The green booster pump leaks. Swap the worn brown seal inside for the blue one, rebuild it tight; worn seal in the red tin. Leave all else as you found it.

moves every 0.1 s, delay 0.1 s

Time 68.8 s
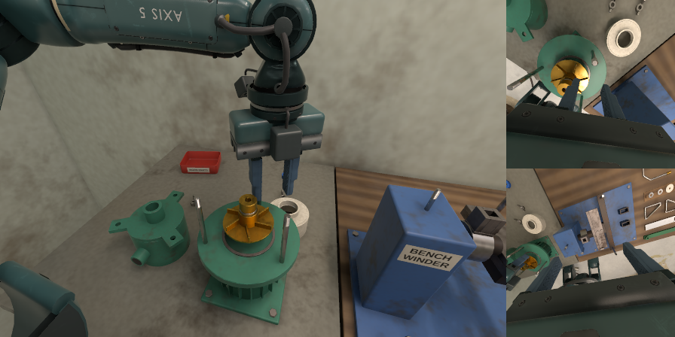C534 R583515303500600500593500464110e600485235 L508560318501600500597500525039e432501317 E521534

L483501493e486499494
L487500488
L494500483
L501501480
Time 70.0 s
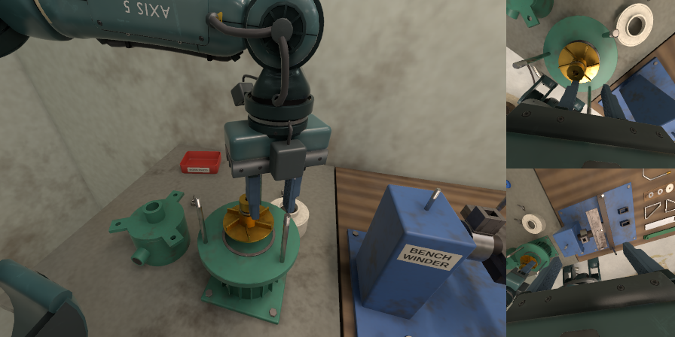C534 R583515303500600500593500464110e601485235 L508560308499600499597501524040e434498315 E521534

L500500519
L495500518
L492500516
L489500514
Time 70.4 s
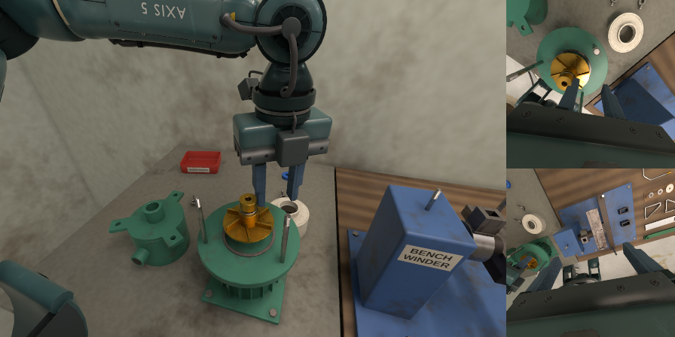C534 R583515303500600500593500464110e601485235 L510560315500600499597500525039e434499316 E521534

L485501507
L483501500
L484501493
L488501489
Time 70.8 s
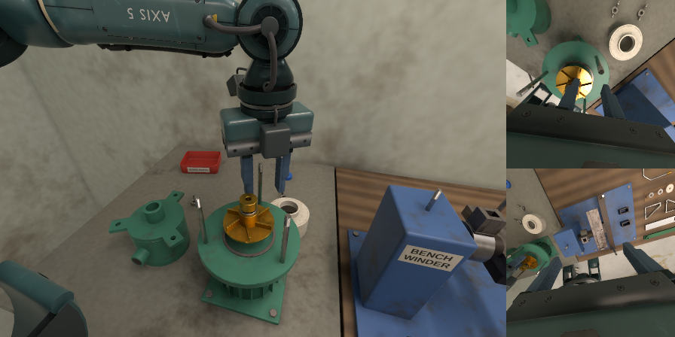C535 R583515303500600500593500464110e601485234 L505560318500600500597500524039e429501316 E521534

L494500483
L501500479
L506500480
L508500484
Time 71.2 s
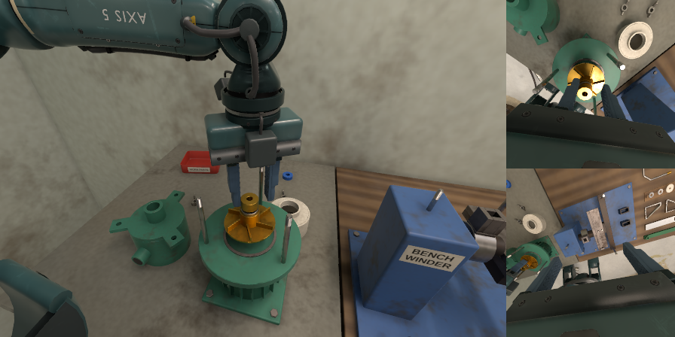C534 R583515303500600500593500464110e601485235 L501560313499600500597500524040e426501315 E521534

L512499488e511491497
L517499493
L520499500
L519499507
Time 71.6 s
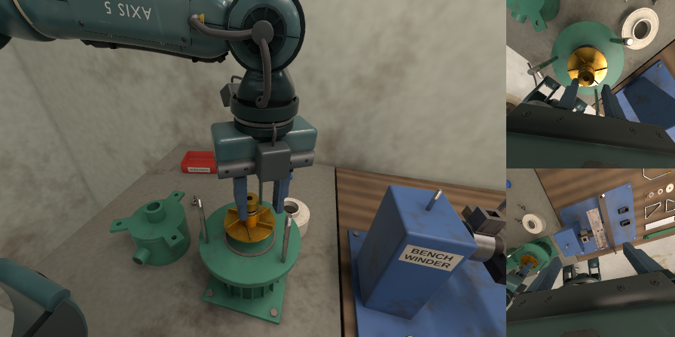C534 R583515303500600500593500464110e601485235 L505560308499600499597501524040e431498314 E521534

L512500512
L506500517
L499500520
L494500519
